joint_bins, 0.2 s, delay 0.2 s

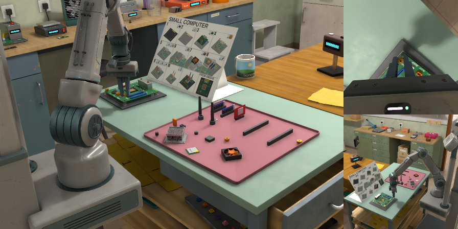R joints -34 28 18 105 -12 49 -169, 390 366 57, 0 -1 -100, -72 69 -1, 14. Torso joints 412. Base. Camera -265 -983 626, 49 77 -41, 83 -56 -6

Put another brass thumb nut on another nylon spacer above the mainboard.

128 128 128 128 128 128 128 0 128 128 128 128
